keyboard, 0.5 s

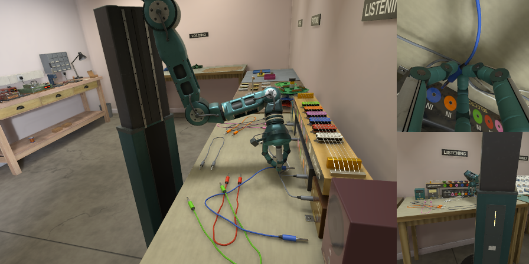R 244 454 726, 7 100 -2, 12 2 99, 6, tips 0 -17 153, 7 4 149, -8 5 150. Base. Camera 505, -4 38 92, 100 10 0

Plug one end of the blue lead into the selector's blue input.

> d40 f3 s12 l1 x6 thumb 0 -5 4 index 7 3 6 middle -6 4 6
